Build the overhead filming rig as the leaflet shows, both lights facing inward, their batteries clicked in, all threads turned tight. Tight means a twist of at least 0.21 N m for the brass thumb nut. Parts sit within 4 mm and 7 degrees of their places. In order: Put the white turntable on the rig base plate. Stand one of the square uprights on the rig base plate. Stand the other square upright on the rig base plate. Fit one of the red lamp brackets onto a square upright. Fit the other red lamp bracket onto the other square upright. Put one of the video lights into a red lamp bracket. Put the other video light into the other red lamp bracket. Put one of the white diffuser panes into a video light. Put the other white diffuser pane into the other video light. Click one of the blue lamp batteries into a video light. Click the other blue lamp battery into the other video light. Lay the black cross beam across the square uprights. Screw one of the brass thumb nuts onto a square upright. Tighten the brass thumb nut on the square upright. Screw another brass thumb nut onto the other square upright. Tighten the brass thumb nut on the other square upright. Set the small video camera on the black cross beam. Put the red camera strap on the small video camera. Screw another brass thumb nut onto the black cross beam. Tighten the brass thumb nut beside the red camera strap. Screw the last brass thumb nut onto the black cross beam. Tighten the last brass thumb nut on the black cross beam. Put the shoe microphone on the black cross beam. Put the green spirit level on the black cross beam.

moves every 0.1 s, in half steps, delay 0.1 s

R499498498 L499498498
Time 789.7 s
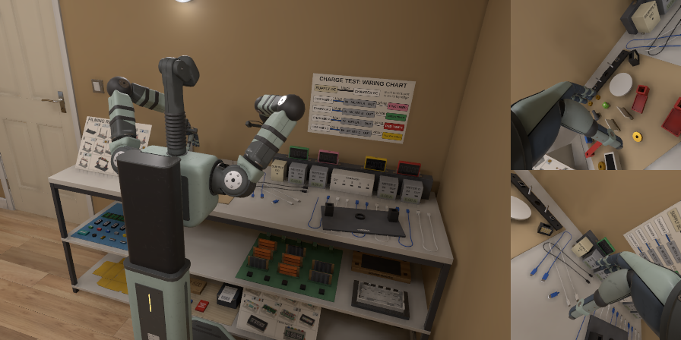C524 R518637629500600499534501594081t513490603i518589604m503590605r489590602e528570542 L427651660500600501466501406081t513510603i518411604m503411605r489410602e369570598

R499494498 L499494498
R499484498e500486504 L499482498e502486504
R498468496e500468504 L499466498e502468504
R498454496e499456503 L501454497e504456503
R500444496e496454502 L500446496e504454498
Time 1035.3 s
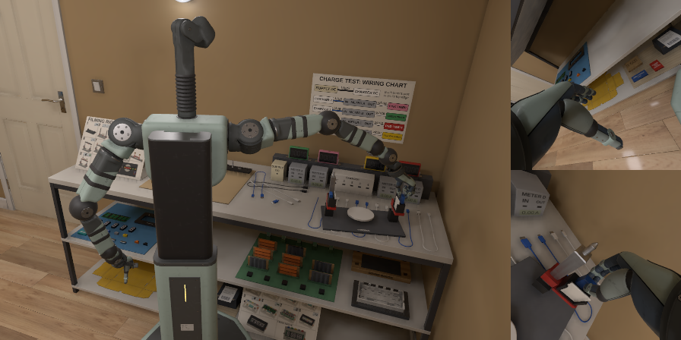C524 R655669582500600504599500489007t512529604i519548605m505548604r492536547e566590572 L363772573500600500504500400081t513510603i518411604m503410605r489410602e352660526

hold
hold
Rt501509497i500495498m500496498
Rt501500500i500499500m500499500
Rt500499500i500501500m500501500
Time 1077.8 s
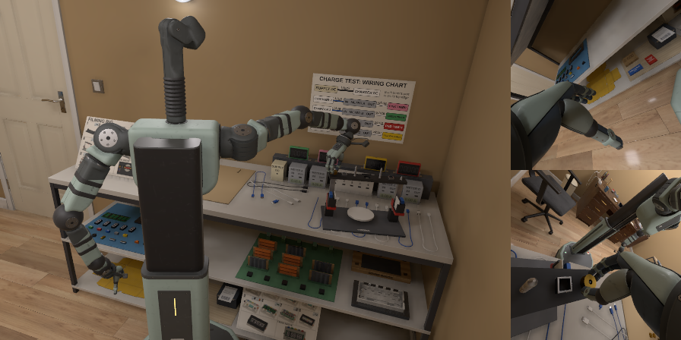C524 R586651603500600500421500439021t513523604i519556605m505556605r492536547e543590588 L358772556500600500504500400081t513510603i518411604m503410605r489410602e347660510

R499498499500492500500t500505499i500497499m500498499
R499498499500482500500t500499500i499500500m499500500
R499496499500450500500i499500500
R499492499501410499500i500501500m500501500
R496490499501386499500t500499500i500501500
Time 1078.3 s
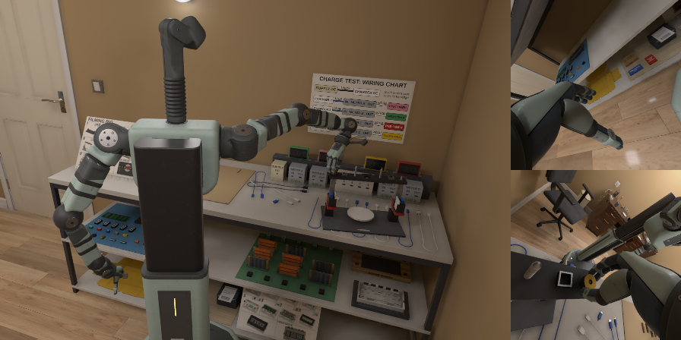C524 R587651603500600500440500420024t513521604i519558606m504557605r492536547e540588590 L358772556500600500504500400081t513510603i518411604m503410605r489410602e347660510

R497488497501382499500t500498500i500502500m500502500
R498490496500382497500t500497500i500502500m500502500
R500492497500382497500r500500501
R499496499499382499500r500499504e422432502
R499498499500382500500m500501500r500498505
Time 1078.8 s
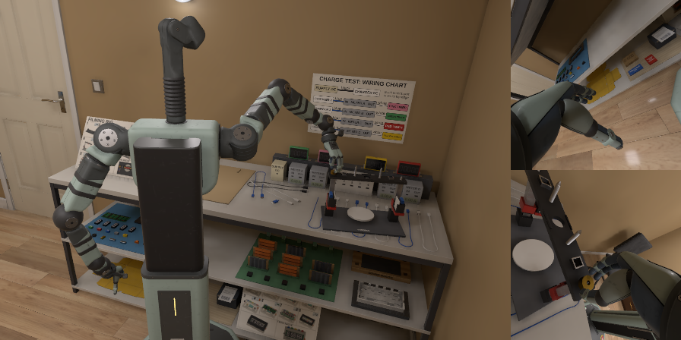C524 R587649603500600500542500409029t513518604i519560606m505559605r492536547e522567595 L357772556500600500504500400081t513510603i518411604m503410605r489410602e347660510

R499498499501382499500r500498505
R499498499501382499500r500499505
R500498497501382499500
R501498499501384499500i501500500e518466462
R501498499501384499500
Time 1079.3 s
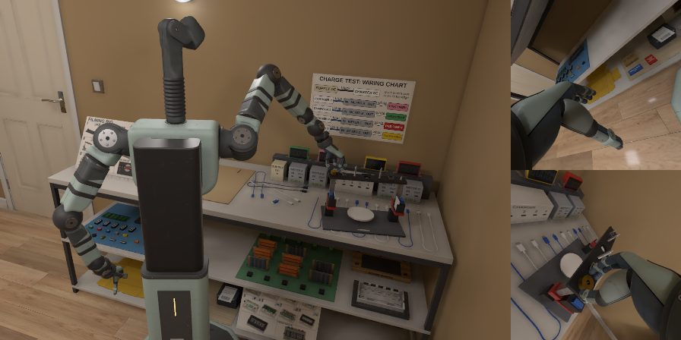C524 R586649603499600499600501495030t513518604i519560606m505560605r492533555e511553591 L357772556500600500504500400081t513510603i518411604m503410605r489410602e346660510

R501500499501386499500
R503500497501386499500
R504498498501384499500
R501498499501382499500
R501500499500380500500
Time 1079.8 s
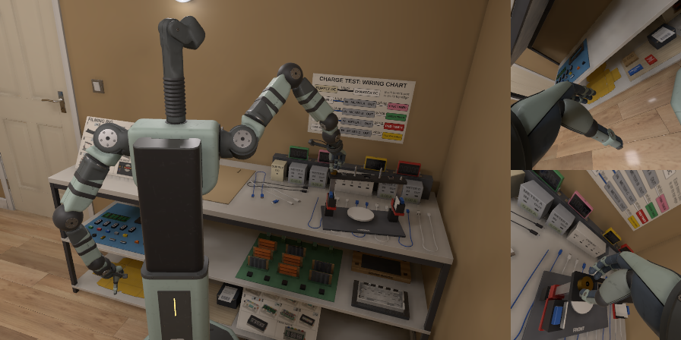C524 R586649603500600500545500589030t513518604i520560606m505560605r492533555e533551572 L358772556500600500504500400081t513510603i518411604m503410605r489410602e347660510

R501500499500380500500
R500500497500380500500
R498500496500386500500
R497500497500396500500
R497502497500406500500
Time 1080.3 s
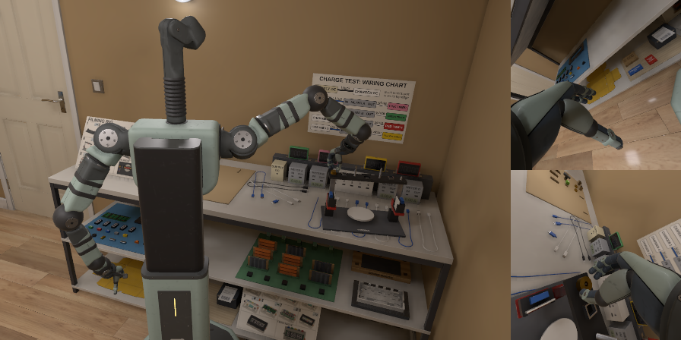C524 R586649604500600500452500588030t513518604i520560606m505560605r492533555e550566563 L358772556500600500504500400081t513510603i518411604m503410605r489410602e347660510

R501502496499416499500e545600457
R505502494500424497500e526570472
R498498496500424500500e507540501
R494498497499418499500
R493500499499412499500
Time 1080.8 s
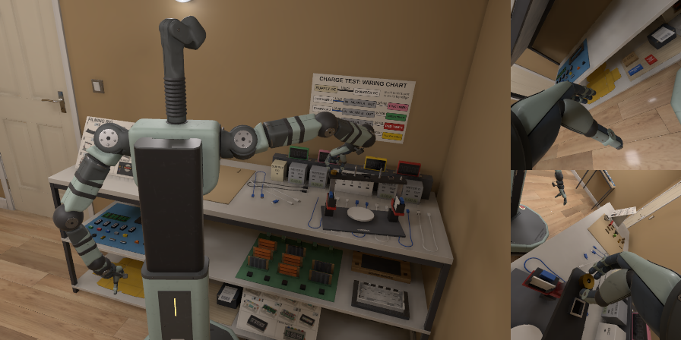C524 R587650603500600500405500531030t513518604i520560606m505560605r492533555e560587556 L358772556500600500504500400081t513510603i518411604m503410605r489410602e346660510

R497502500500402500500
R497506500500392500500
R496504502500410500500e475504556
R494500500500454500500
hold
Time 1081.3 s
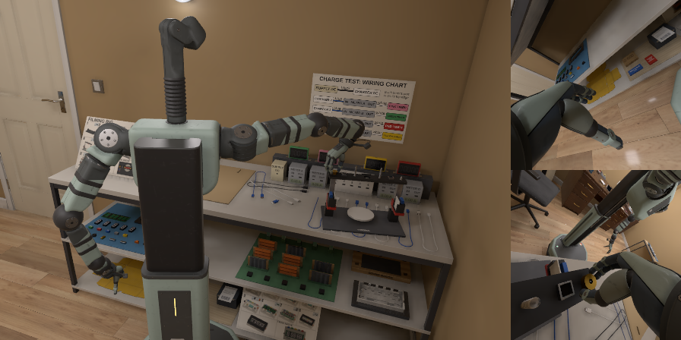C524 R586651604500600499413499451030t513518604i520560606m505560605r492533555e555592571 L358772556500600500504500400081t513510603i518411604m503410605r489410602e346660510

R500498494501498499500
hold
hold
R497498500500502500500t500503500i500495500m501497500
R496498499500504500500t500505500i500494500m501496500
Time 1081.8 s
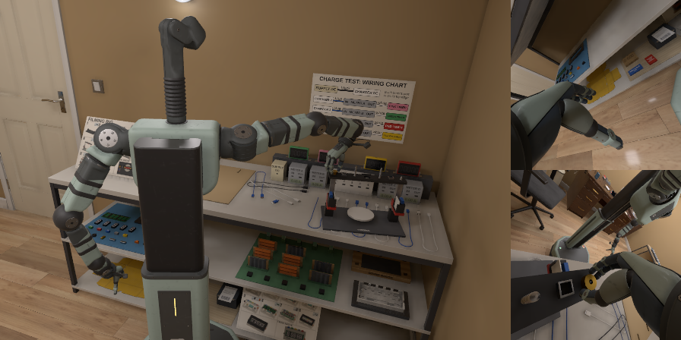C524 R587652603500600500414500450030t513518604i520560606m505560605r492533555e554591572 L358772556500600500504500400081t513510603i518411604m503410605r489410602e346660510

R497498497501508499500i500494499m500496500
R498498496501512499500t500499500i499498499e501490496
R498498496500526500500t501507498i499495499m500497499
R499498499500542500500t502516496i499492498m500494498r500500498
R499498499501568501500t502522493i499490497m500492496
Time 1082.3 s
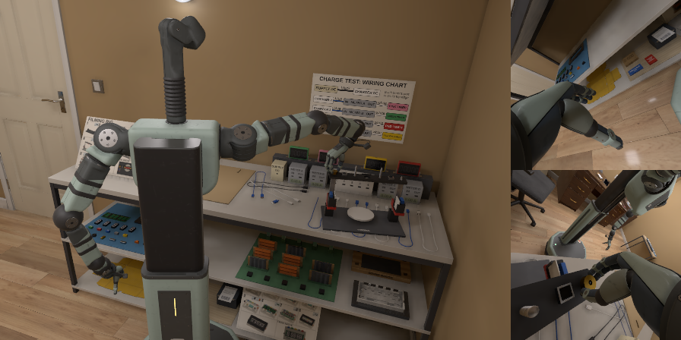C524 R586652603500600500407500463022t512521604i520555605m505556605r492533555e555589570 L358772556500600500504500400081t513510603i518411604m503410605r489410602e347660510

R500496497501588501500t502520494m499492497r500500497
R498496496501598501500t503520494i498489497m499490497
R497498497500600500500t503517495i498490497m500491497r500500498e509460440
R497498500500602500500t504519494i498489497m500490496r500500498e499454463
R496498502501606501500r500500498
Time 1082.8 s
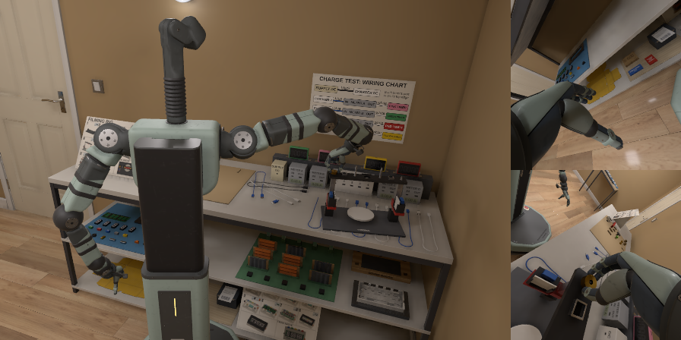C524 R587652603501600500414501552020t512523604i521555605m505556605r492534551e558580555 L358772556500600500504500400081t513510603i518411604m503410605r489410602e346660510

R496498502502610504500r500500498e462410511
R499498499501614501500r500501498e446408537
R499496499500614500500e434418556
R500496500500616500500
R501498501501616501500r500501499
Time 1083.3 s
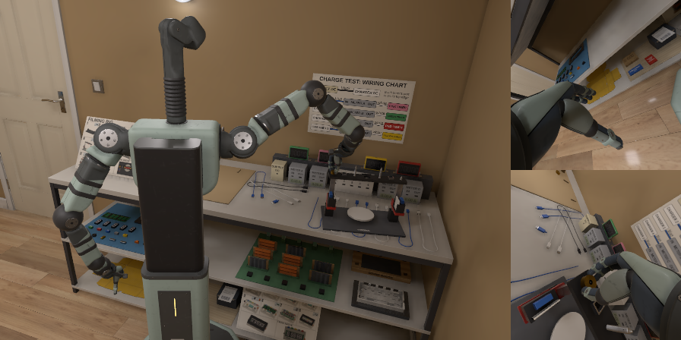C524 R586652603500600499490500599020t512523604i521554605m505556605r492534548e548561561 L358772556500600500504500400081t513510603i518411604m503410605r489410602e346660510

R500498500500616500500e427446544
R499498499500614500500t504518494m500491497
R499498499500614500500t503515496i498491498m500493498r500501499
R497498500500614500500t504517495i498490497m500492497
R499500501500614500500t503519494i498489496m500491496
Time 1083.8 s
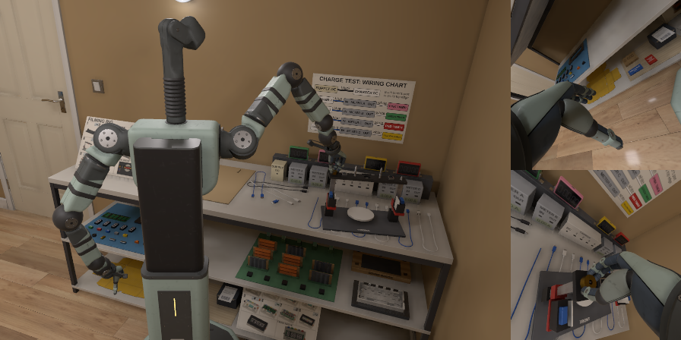C524 R586652603499600500581500558020t513523604i521555606m505556605r492536547e528549574 L358772556500600500504500400081t513510603i518411604m503410605r489410602e346660510

R500500500500616500500
R500500500500618500500t503520493
R500500500500616500500t504520493
R500500500501616501500
R500500500500618503500
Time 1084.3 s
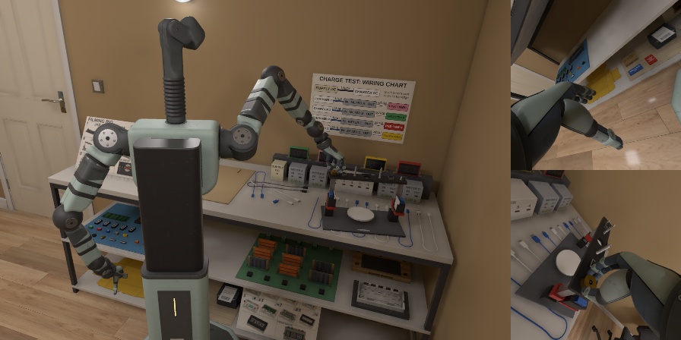C524 R586652603501600500591499458020t512523604i521554605m506556605r492536547e515554590 L357772556500600500504500400081t513510603i518411604m503410605r489410602e346660510

R500500497500618503500
R499500499500616503500
R499498499500616503500
R500500500500616503500
R501500499501616501500
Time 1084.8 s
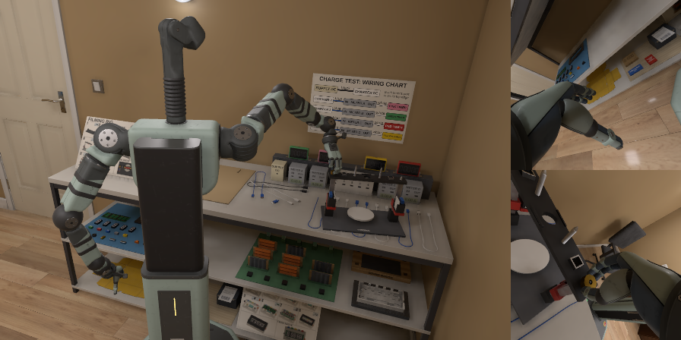C524 R586652604501600500508499400020t513523604i521554605m506556605r492536547e525571596 L358772556500600500504500400081t513510603i518411604m503410605r489410602e346660510

R500498497503616503500e567578475
R500500497503616503500e570562456
R500498497503598503500
R500496497501554501500e534524472
R500498497501518501500
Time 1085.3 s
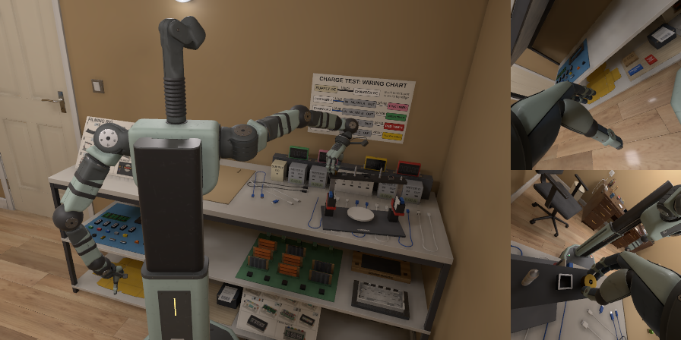C524 R587652604501600500423501437020t513523604i521555605m506556605r492536547e541589589 L358772556500600500504500400081t513510603i518411604m503410605r489410602e346660510

R499498499501502501500t503518495i497489497m499491497
Rt503513497i497491498m499493498
hold
Rm500494498
Rt502512497i499492498m500495498
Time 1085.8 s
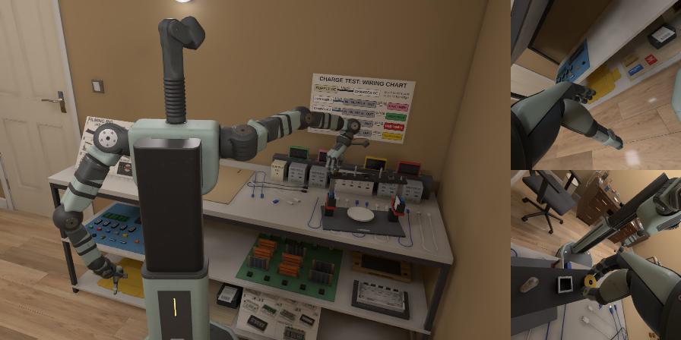C524 R587652604500600500421500438021t513522604i519555606m505556605r492536547e543590587 L358772556500600500504500400081t513510603i518411604m503410605r489410602e346660510

R499498499500494500500t501505499i500497499m500498499
R499498499500484500500t500499500i500501500m500501500
R499496499501448499500
R499492499501410499500m500501500
R496488499499388499500t500499500i500501500
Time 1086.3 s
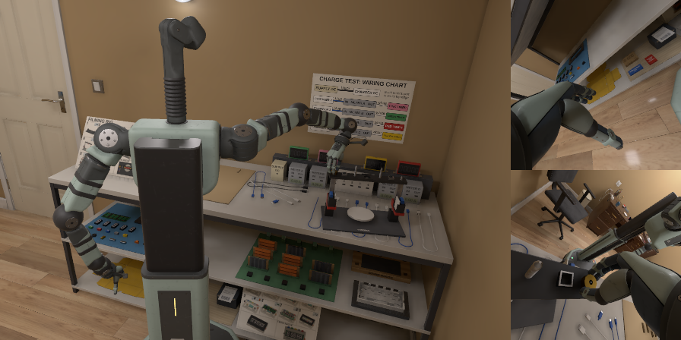C524 R587652604500600501440501420024t514520605i520557606m505557605r492536547e540588590 L358772556500600500504500400081t513510603i518411604m503410605r489410602e346660510

R496488499499382499500t500498500i500502500m500502500
R497490497500380497500t500496500i500504500m500503500
R500494497501382499500t500497500
R500496497501382499500m500501500r500499502e425432502
R500498497500382497500t499500500r500499504
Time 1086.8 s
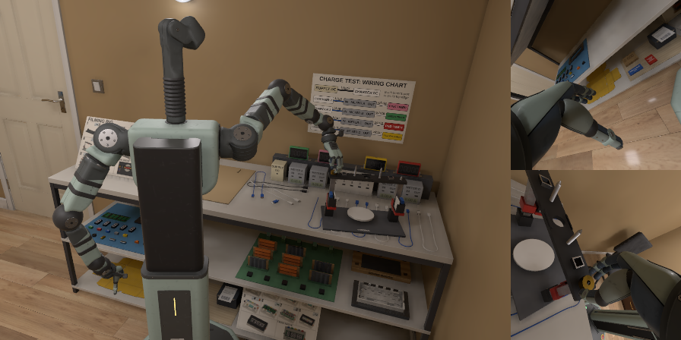C524 R587650604500600500542500409031t514517605i520561606m505560605r492536547e522567596 L357772556500600500504500400081t513510603i518411604m503410605r489410602e346660510

R497498497500382497500i500500499r500499504
R499496499501382499500m501500500r500499505
R499498499501382499500r500499504
R501498499501382499500r500499504
R501498499501384499500
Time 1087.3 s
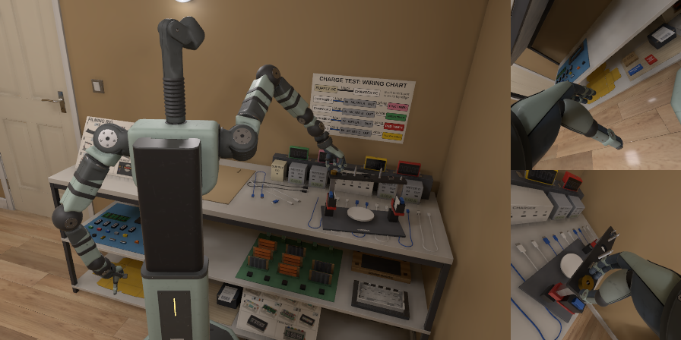C524 R586650603500600500600500495031t513517605i520561605m505560605r492534554e511554591 L357772556500600500504500400081t513510603i518411604m503410605r489410602e346660509

R501500499501386499500
R503500497501386499500
R504498498501384499500
R501498499501382499500
R501500499501380499500
